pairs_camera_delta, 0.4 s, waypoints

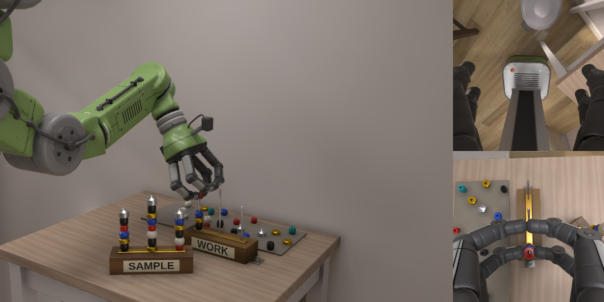R -36 88 1010, 46 88 -9, -52 18 -84, 0, tips 18 -8 130, 18 5 130, -18 13 130, -18 -13 131. L -569 5 1063, -3 97 23, 98 -1 18, 126, tips 18 74 147, 18 -74 147, -18 -74 147, -18 74 147. Base. Camera 1253, 3 -97 -23

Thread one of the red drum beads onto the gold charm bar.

R: position x=-1 y=+23 z=+5 grip=+5 thumb thumb_x=+0 thumb_y=-6 thumb_z=+1 index index_x=+0 index_y=+8 index_z=+1 middle middle_x=+0 middle_y=+2 middle_z=+0 ring ring_x=+0 ring_y=-2 ring_z=-1 | base forward=+0 left=+0 turn_left=+0.0
